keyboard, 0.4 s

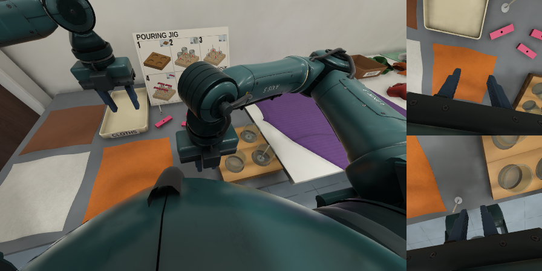R 8 313 153, 1 100 0, 98 -1 20, 25. L -226 253 311, 0 100 0, 98 0 20, 51. Base. Head -12 52. Camera 441, 0 78 62, 100 0 0

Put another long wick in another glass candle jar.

R> a45 f13 s17
